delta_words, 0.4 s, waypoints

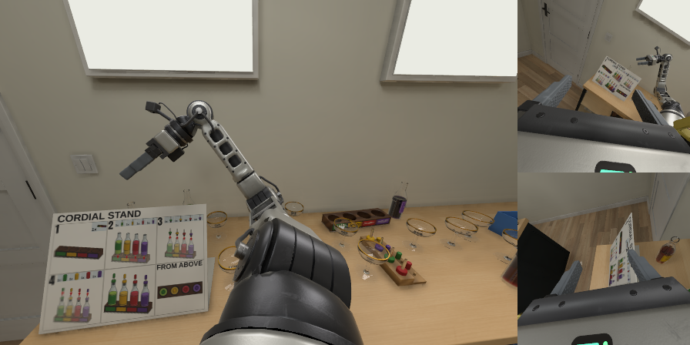R -302 140 397, -74 58 -34, -34 12 93, 84. L -341 -23 -272, -38 33 87, 87 -19 45, 110. Base. Head -80 21. Camera 546, 0 35 94, 100 0 0

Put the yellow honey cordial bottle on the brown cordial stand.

R left 53 down 56 away 66 tipaway 4 cw 13 tipright 2 close 12 L right 0 B500500500
